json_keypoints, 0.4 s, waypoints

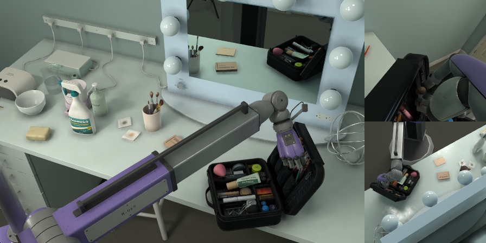R 853 63 212, 29 -11 -95, -28 -96 2, 0, tips 15 40 122, 23 57 122, 6 54 123, -9 31 76, -18 32 68. Camera 174 -710 1290, 25 70 -67, 93 -37 -4
{"arm": {"points": [818.2, 75.5, 326.4, 856.0, 72.4, 212.1, 850.4, 53.2, 212.5], "thumb": [14.9, 40.2, 122.0], "index": [23.4, 56.9, 121.7], "middle": [6.5, 53.5, 122.8], "ring": [-9.0, 31.2, 76.3], "little": [-18.2, 32.0, 68.2]}}

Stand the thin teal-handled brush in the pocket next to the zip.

{"arm": {"points": [818.0, 74.9, 319.1, 855.8, 71.9, 204.9, 850.2, 52.7, 205.3], "thumb": [14.9, 39.2, 122.0], "index": [23.4, 57.9, 121.7], "middle": [6.5, 53.3, 122.7], "ring": [-8.2, 30.8, 75.0], "little": [-16.9, 31.9, 68.3]}}
